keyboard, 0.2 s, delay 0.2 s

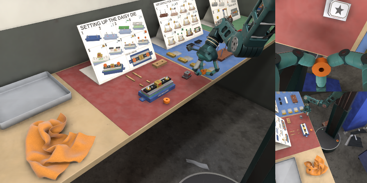R 344 593 963, 1 100 0, 85 -1 52, 24, tips 0 -20 135, 17 10 135, -18 10 136. Base. Camera 656, 2 59 80, 100 -3 0

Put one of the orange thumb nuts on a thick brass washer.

> a30 r3 s5 i3 q7 j1 x14
